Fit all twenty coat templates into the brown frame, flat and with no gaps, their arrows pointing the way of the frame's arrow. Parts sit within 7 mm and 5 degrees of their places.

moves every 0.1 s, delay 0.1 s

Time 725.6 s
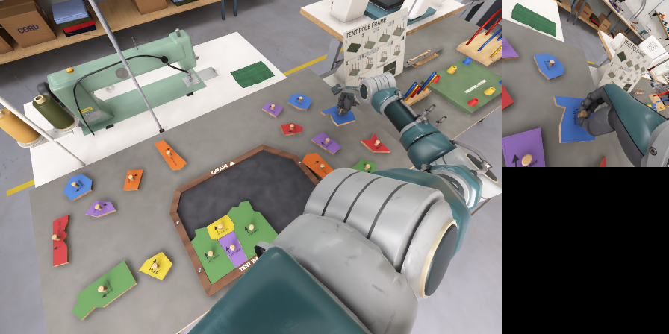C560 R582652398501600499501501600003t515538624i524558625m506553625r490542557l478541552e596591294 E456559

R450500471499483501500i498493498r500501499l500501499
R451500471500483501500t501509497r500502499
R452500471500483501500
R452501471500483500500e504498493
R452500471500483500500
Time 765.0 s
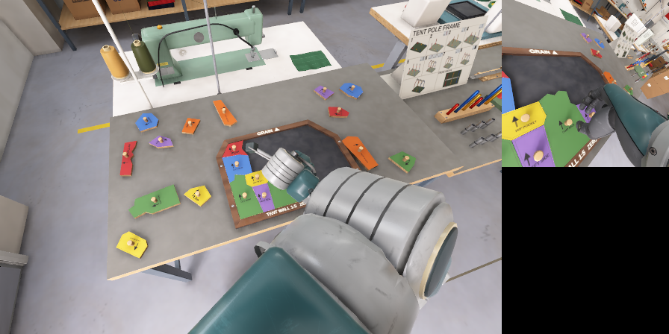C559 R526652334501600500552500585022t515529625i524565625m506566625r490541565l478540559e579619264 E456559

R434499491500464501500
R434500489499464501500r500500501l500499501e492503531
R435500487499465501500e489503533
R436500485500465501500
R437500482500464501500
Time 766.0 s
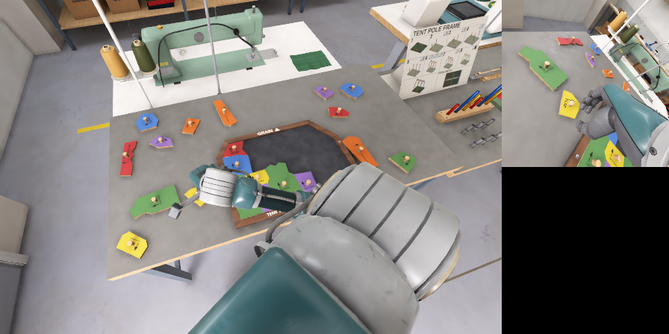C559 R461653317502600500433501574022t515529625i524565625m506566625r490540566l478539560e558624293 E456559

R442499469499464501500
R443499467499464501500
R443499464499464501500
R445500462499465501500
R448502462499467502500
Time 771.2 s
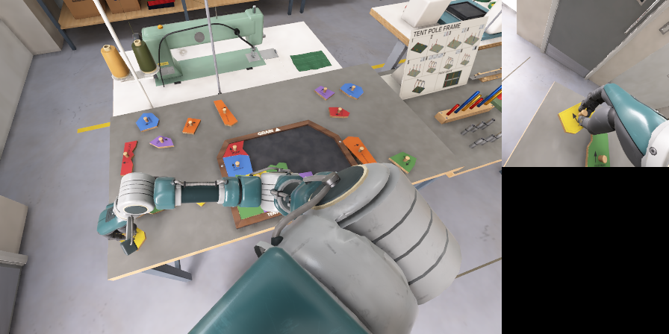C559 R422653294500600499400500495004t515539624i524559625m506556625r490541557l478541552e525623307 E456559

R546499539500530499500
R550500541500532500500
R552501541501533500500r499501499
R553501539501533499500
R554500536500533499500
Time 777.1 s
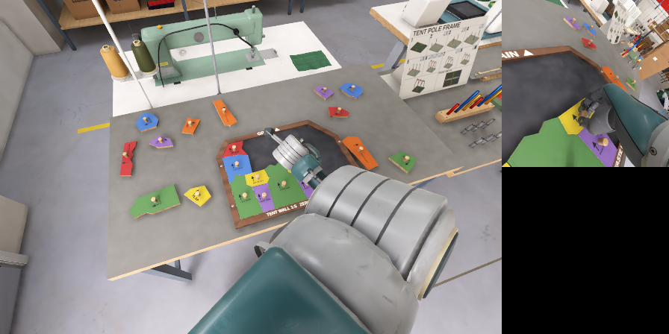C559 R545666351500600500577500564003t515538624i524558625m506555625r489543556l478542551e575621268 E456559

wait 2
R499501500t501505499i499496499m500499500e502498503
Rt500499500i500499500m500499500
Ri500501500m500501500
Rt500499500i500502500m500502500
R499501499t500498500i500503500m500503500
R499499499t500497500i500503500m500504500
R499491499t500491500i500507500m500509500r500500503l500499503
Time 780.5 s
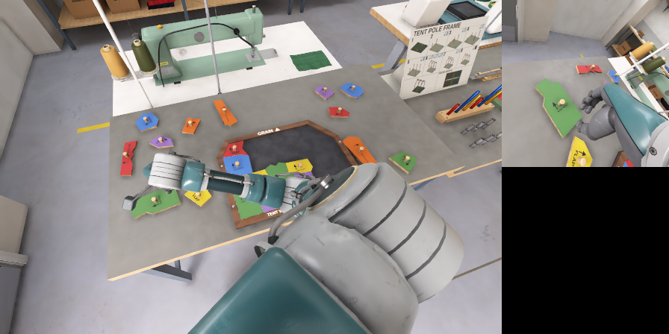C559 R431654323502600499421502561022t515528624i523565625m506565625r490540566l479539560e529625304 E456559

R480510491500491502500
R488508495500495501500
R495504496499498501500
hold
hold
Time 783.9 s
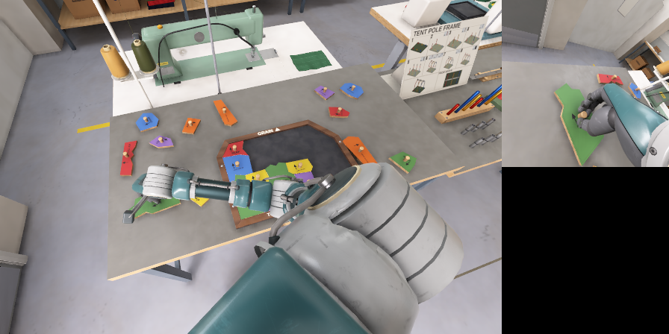C559 R423667320500600499414501551008t515533625i524558626m506556626r490540566l479539560e527626302 E456559

Rt500510497i499497499m500500498r500500499l500501499
R500498498i499496499r500500497l501500497
R500492498i499496498m500498499l501500497
R500485499t501507498i499495498m499497499r500500497l501500497
R503477501500501500500r500500497l501500497
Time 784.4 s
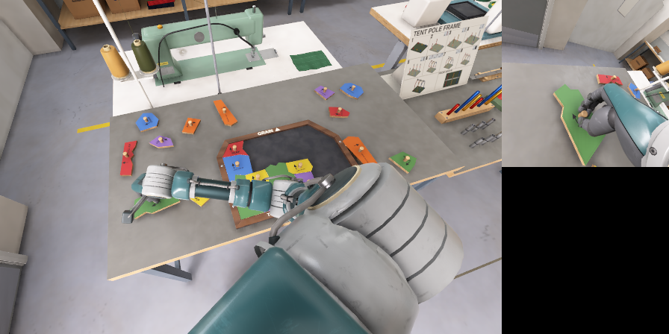C559 R423664320500600499414501551005t515537624i524558625m506557625r490540563l479539556e526625303 E456559

R507472503500503500500
R517472507500506500500i499494498m500497499r500500497l500500498
R527477511500510500500t502508498l500501498
R540487516500515499500t502509498i499493498m500496499r500501497
R548495519500518499500t502510497m500496498l500501498e536498499
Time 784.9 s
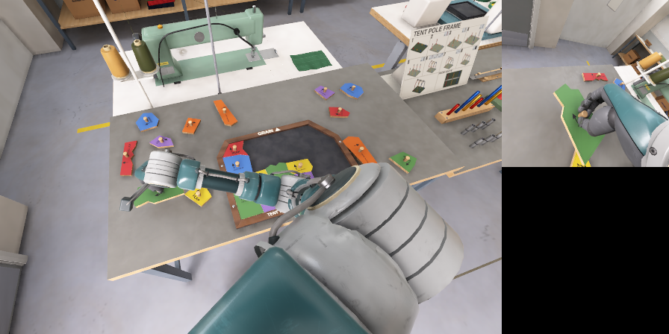C559 R435653325500600498423501563004t515537624i524558625m506556625r490540559l479540553e534625304 E456559

R552499521501519499500e540496497
R552500520501519499500r500501499l500501499e539496494
R552500518500520500500e538495491
R552500517500520500500e538494490
R552500515500520499500t501509497i498492497r500501499l500501499e537492489
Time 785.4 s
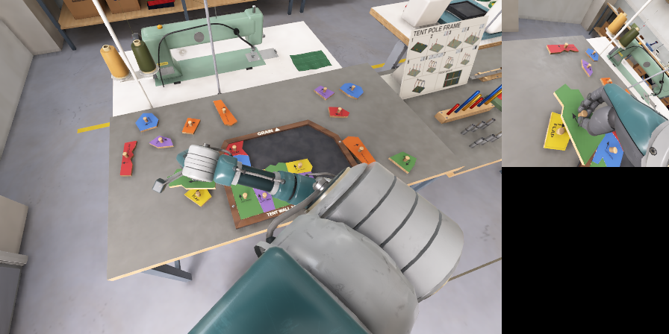C559 R462652336500600499450501586004t515538624i524558626m506555624r490541557l478541551e554622300 E456559

R553500514500520499500e536491488
R553499513501519499500
R554500512500519499500
R554500510500520499500
R554500509500520499500
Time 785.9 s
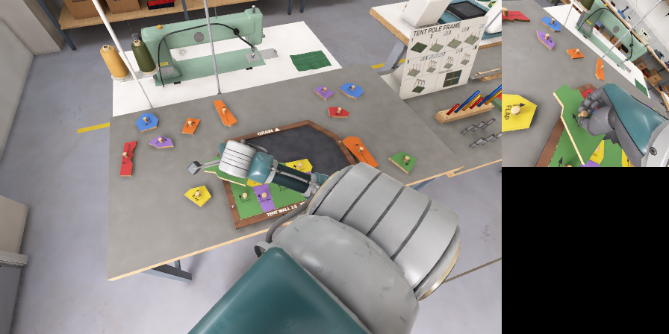C559 R490653343500600499483501599004t515538624i524557626m506555624r490542556l478542551e572617293 E456559

R554499507501520499500
R554499506501519499500e528486479
R554500505500519499500e526486478
R554500504500520500500e523487476
R555500503500520500500
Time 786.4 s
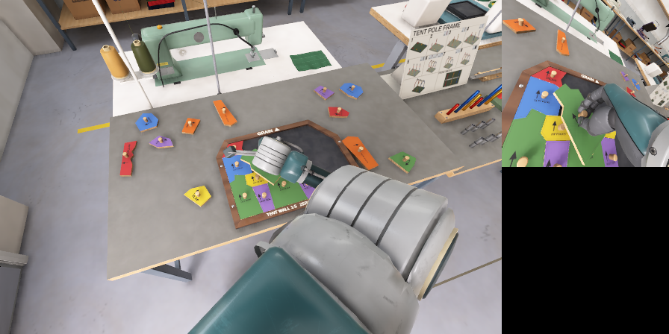C559 R518652347500600499518501598004t515538624i524557626m506555624r490542556l478542551e586610281 E456559

R555500501500520499500
R555500500500520499500
R555501499500520499500
R556503498500519499500e510491472
R555505497500519499500e508491474
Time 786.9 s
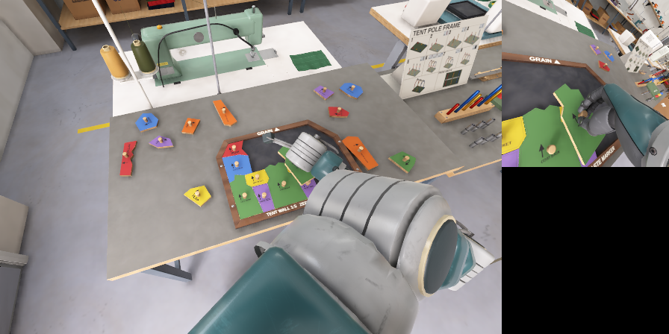C559 R548653347500600499552501586004t515538624i524557626m506555624r490542556l478542551e593606265 E456559

R548508496500517499500e504495477
R539510496500514499500e501498482
R527509497501510499500e500499488
R516507498501506499500
R506504499500503500500
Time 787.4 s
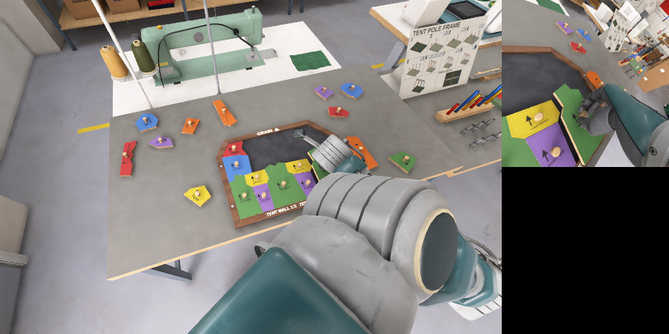C559 R566657346500600500569500572004t515538624i524557626m506555624r490542556l478542551e593604257 E456559

R501502499
hold
Rt501509497i498492497m500498499r499501500
hold
hold
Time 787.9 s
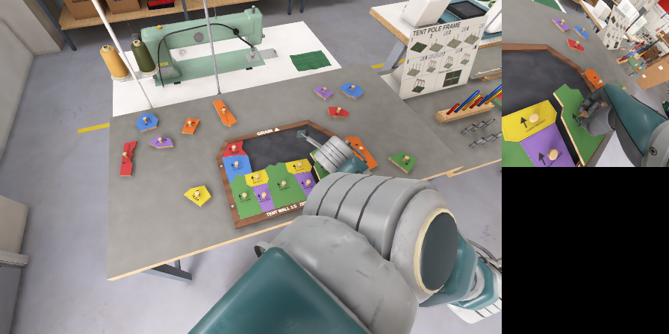C559 R567658346500600500570500571004t515538624i524557625m506555624r490543556l478542551e593604256 E456559

hold
R499499500
hold
R498499501
hold
R498499501
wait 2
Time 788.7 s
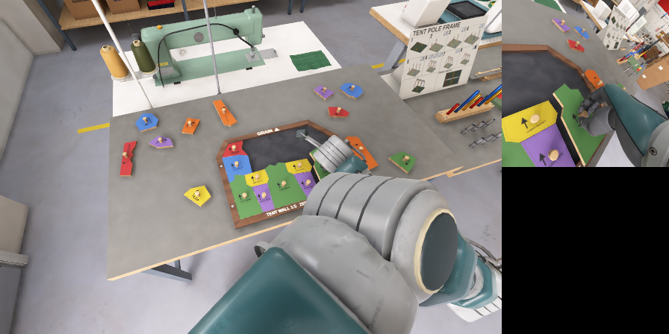C559 R567657346500600500570500571004t515538624i524557625m506555624r490543556l478542551e593605257 E456559

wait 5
R499500499
hold
hold
hold
R499503499500499500500
R500507499500498500500
R500509498
R500509499500499500500
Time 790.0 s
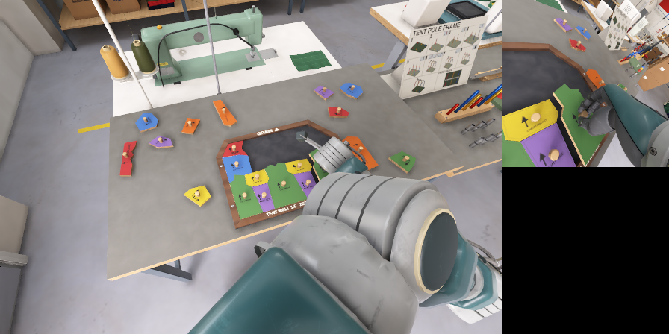C559 R567660346500600499569501573004t515538624i524557625m506555624r490543556l478542551e593605256 E456559

R499510500
R499510500
R499509500
R498506499
R497504497
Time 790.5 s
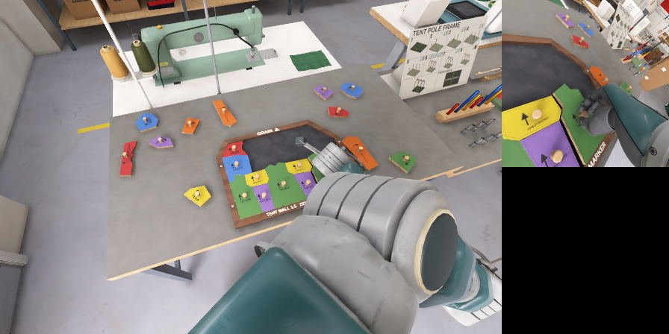C559 R567665346500600499568501573004t515538624i524557625m506555624r490543556l478542551e592606255 E456559

R497502496
R497501495
R497500495
R497501497
R498502498t502508497i498491496
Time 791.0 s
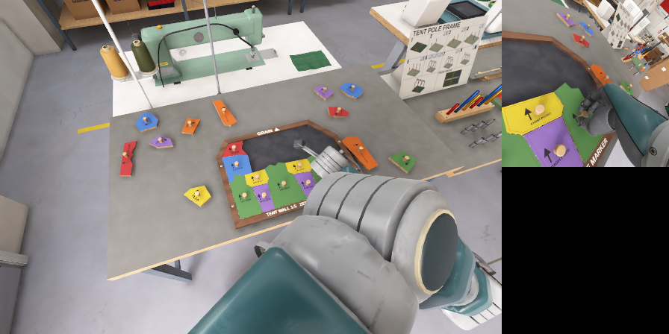C559 R566666344500600500568500573004t515538624i524557625m506556624r490543556l478542551e591607254 E456559

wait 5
R499502499t501504499i499495499m500499500
Rt500499500i500499500m500499500e503498503
Ri500501500m500501500
Rt500499500i500502500m500502500
Rt500498500i500503500m500503500
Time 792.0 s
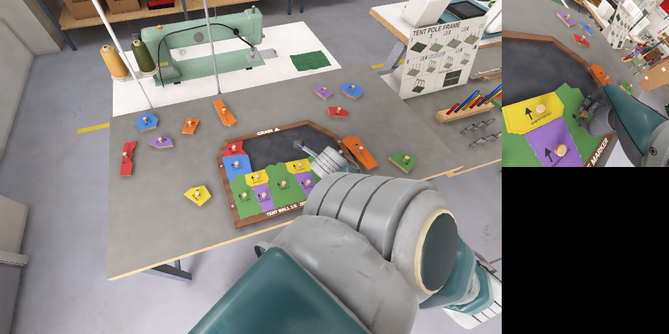C559 R566666344500600500568500573006t515536624i524558625m506557624r490543556l478542551e592606255 E456559

R499500498t500497500i500504500m500503500
R499491498t500493500i500507500m500507500r500499502l500499503
R499480499t500493500i499507500m500508500r500498506
R499473500t500496501m500505501r500499505l501498506
R499471500i499501501l501499503
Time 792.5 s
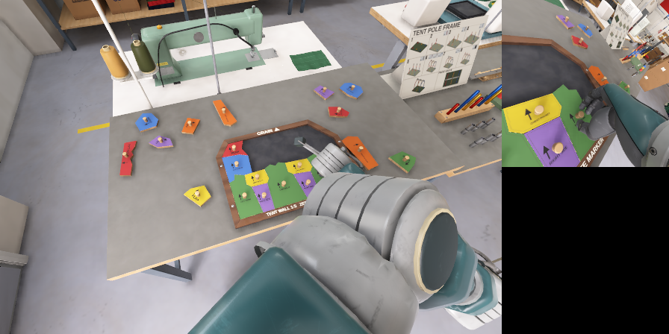C559 R566659344499600500568501573022t515529624i524566625m506565625r490541561l478540554e593605254 E456559

R499469500500500499500r500500502l501498503e508491506
R499470500i500498500r500500502l501499503e508491507
R499481500r500500502
R499493500r500500502
Rl500500501
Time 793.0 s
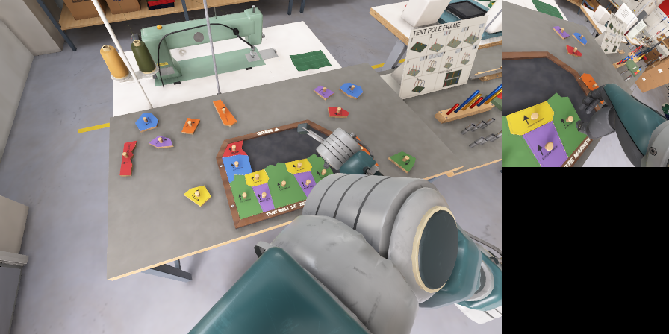C559 R566648344500600500568500573021t515529625i524565625m506565625r490541564l479539559e595602256 E456559

Rr500499501
Rr500499501 B501500499
B508501492
B520501479
B534502464
B546502453
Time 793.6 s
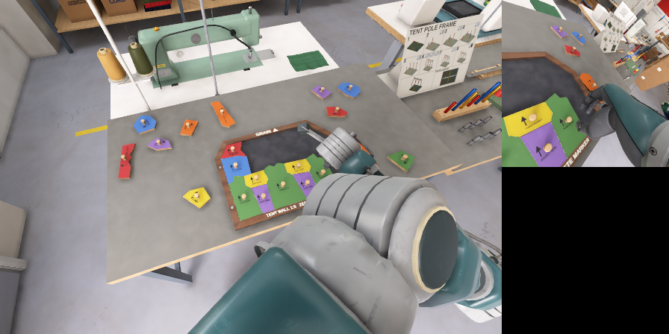C559 R565648345500600500568500573021t515529625i524565625m506565625r490540566l479539559e593602258 E456559

B552503446
B553503445
B548503449
B540502458
B527501470
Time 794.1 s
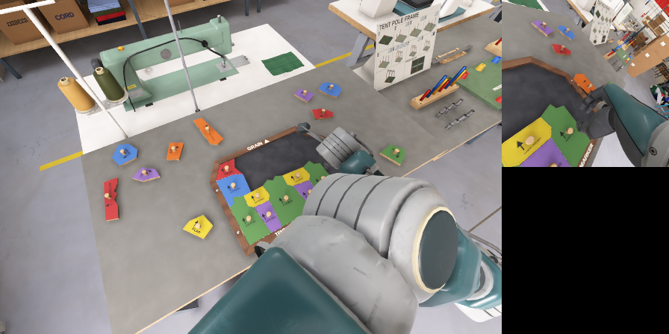C560 R566648344500600499568500573021t515529625i524565625m506565625r490540566l479539559e596602256 E456559

B513500486
hold
hold
hold
hold
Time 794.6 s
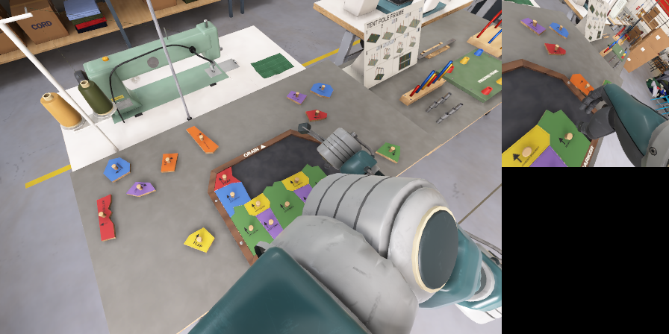C559 R566648344500600500568500573021t515529625i524565625m506565625r490540566l479539559e595602256 E456559

hold
hold
hold
hold
R501500501500501500500
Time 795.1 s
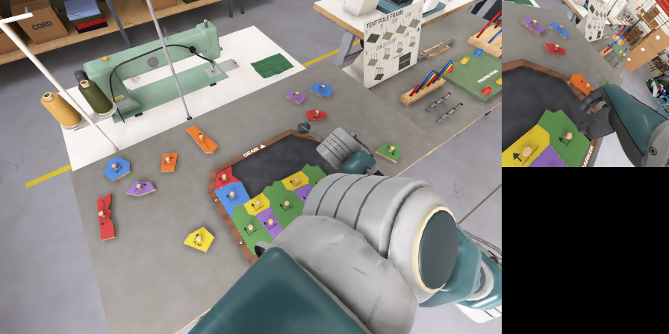C559 R566648344500600500568500573021t515529625i524565625m506565625r490540566l479539559e595602256 E456559

R503501504500502500500
R508503509500505500500
R514505514500509500500
R521508520500513500500
R525509525500516500500e493509522
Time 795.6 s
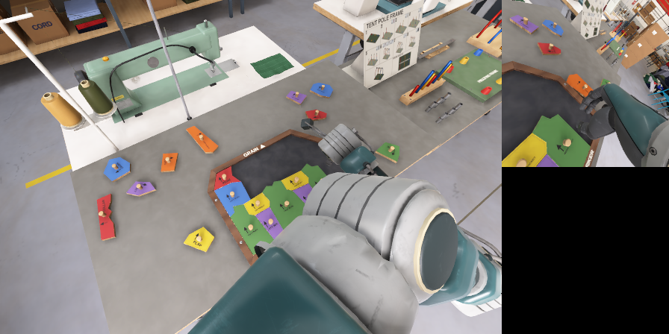C559 R571650349500600499575500566021t515529625i524565625m506565625r490540566l479539559e593605261 E456559

R527507527500517499500e494507526
R528504527501517499500e494506528
R528504527501517499500
R527505526500516500500
R524507523500514500500
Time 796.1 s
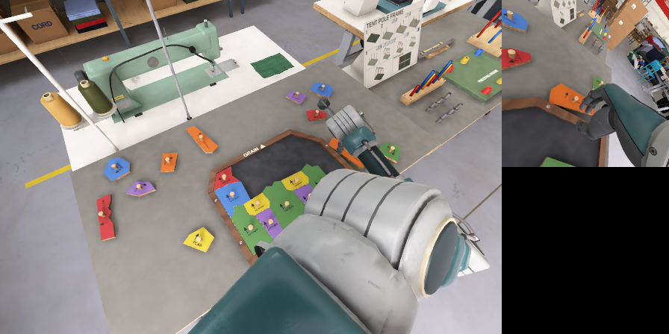C559 R585653363500600500591500540021t515529625i524565625m506565625r490540566l479539559e589608275 E456559

R520509519500512500500
R513509513501509499500
R508508507501505499500
hold
R501500500
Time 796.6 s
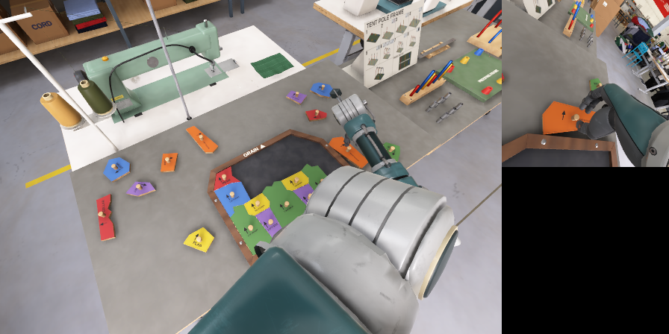C560 R594658370500600500597500525021t515529625i524565625m506565625r490540566l479539559e586610281 E456559

hold
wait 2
R499504499
R499508498
R499513498500501500500e499500501
R499515499
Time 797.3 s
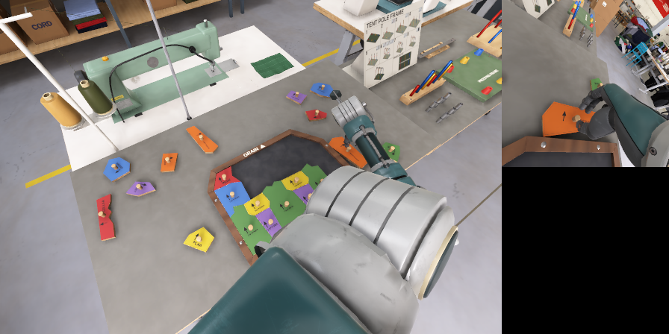C560 R594660370500600500597500525021t515529625i524565625m506565625r490540566l479539559e586610281 E456559

R500515499
R499512499t500504500i500498500m501497500
R499508499t500506500i500496500m501495500
R499504499t500506500i500496500m500495500
Rt500505500i500495500m500495500
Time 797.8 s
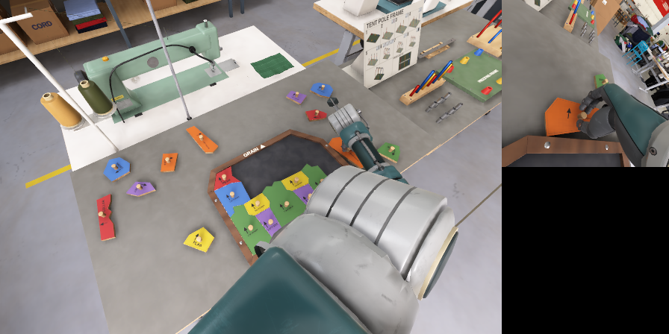C560 R594667370500600500597500524014t515533625i524562625m507562625r490540566l479539559e585611281 E456559

Rt500505500i500495500m500495500
Rt500506500i500495500m500495500
R500500499t500501500i500500499m500497500
Rt500506498i499498499m500498499
Rt501510496i499496499m499497498r500501498l500501498
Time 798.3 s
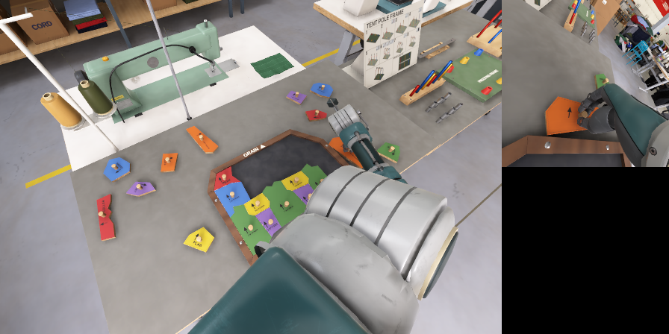C559 R594667370500600500597500524007t515536626i524558625m507557626r490540566l479539559e585611281 E456559

Rt501512496i499495499m499496498r500500497l501500497
Rt501508497r500500497l501501497
Rm500497498r500500497l501501497
Rr500500497
Rt501508497l500500498
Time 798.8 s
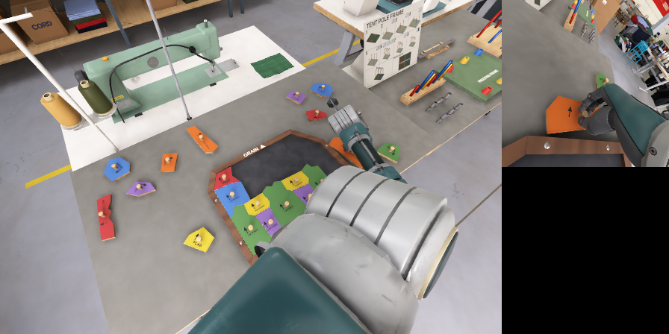C560 R594667370500600500597500524004t515538624i524558626m506556625r490541562l479540555e585611281 E456559

Ri499495498r500501497l500500498
Rt501509497l500500498
Rr500501497l500501498
Ri499494498
Rr500501498l500501499
R500495499l500501499
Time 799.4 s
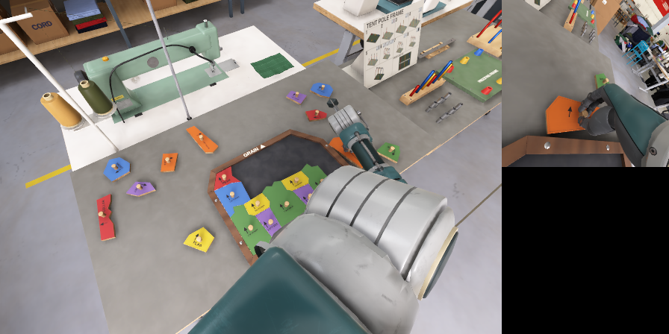C560 R594667370500600500597500524004t515538624i524558625m506556625r490541557l478541552e585611281 E456559

R499488499t501510497m500497499r500501499
R497480499
R494474498500498500500
R488472497500494500500i498493498
R479475495500490500500t501510497
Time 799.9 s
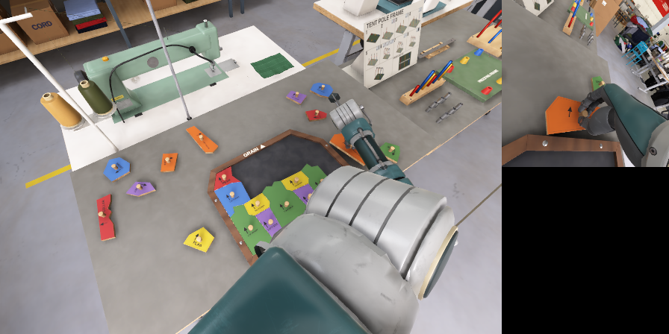C560 R592658369500600500597500526004t515538624i524558625m506556625r490542556l478542551e587610280 E456559

R467482493499485500500e508494495
R455491491499479500500e507495494
R446497489500475500500e505496493
R440499488500472500500e504497494
R436500487500470500500e504496499
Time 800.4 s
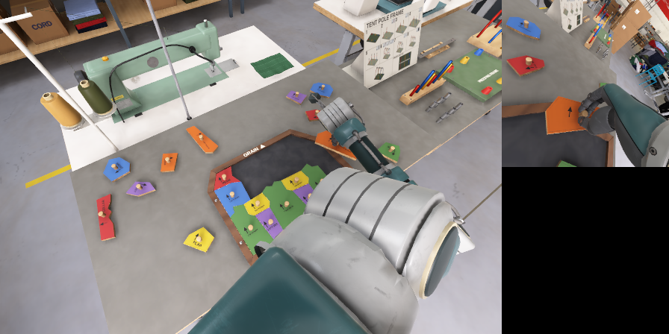C559 R571652366501600500582499557004t515538624i524558626m506556625r490542556l478542551e590607277 E456559

R435500487500470500500e503496504
R436500487500470501500e502496508
R436499487500470501500e500496513
R436500487500469501500e497496518
R435499488500469500500e495498522
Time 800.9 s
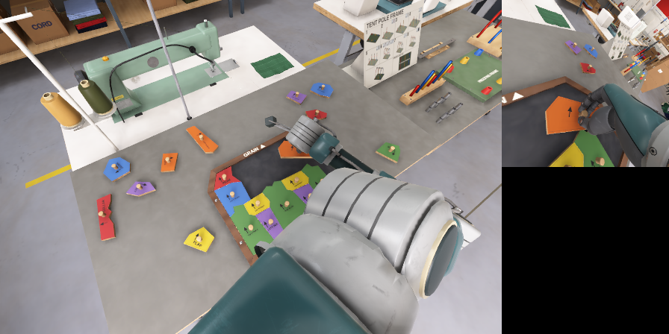C559 R535652359501600500535500594004t515538624i524558626m506556625r490542556l478542551e590606282 E456559

R438501488500471501500e492499524
R442503489500473501500
R451506491499477501500
R461508493500482501500
R473510495500487501500
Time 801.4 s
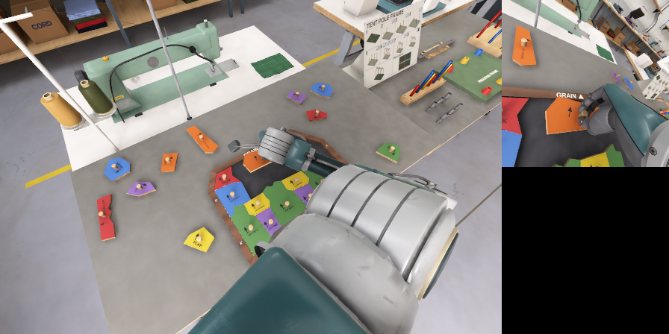C560 R508655354501600500491500600004t515538624i524558626m506556625r490542556l478542551e585607292 E456559

R483509496500492501500
R491505498500496501500
R496502498
hold
hold
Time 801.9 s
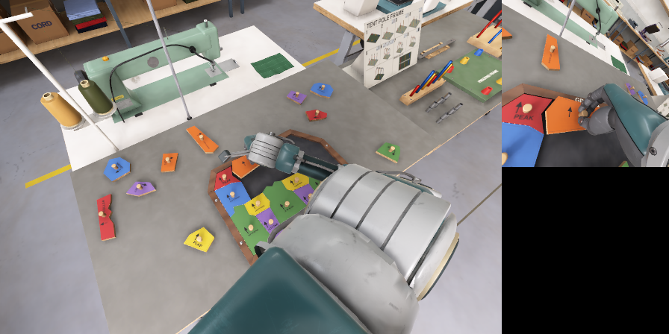C559 R503658353500600499483501599004t515538624i524558626m506556625r490542556l478542551e583608293 E456559

hold
Rt500510497i499492497
hold
hold
hold
hold
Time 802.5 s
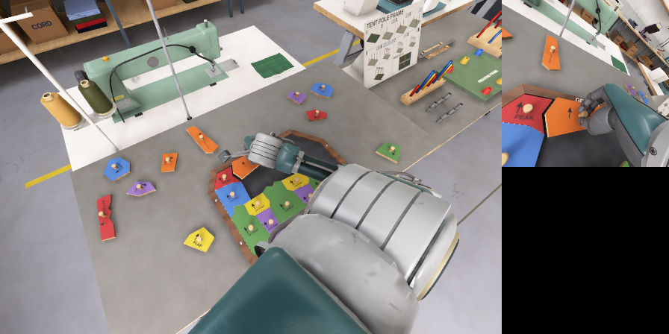C559 R503658353500600499483501599004t514538624i524557625m506556625r490542556l478542551e583608293 E456559

R500504500500497500500
R500508501500496500500
R500510501500496500500
R500510501500497500500t502510496i498493497
R499509500
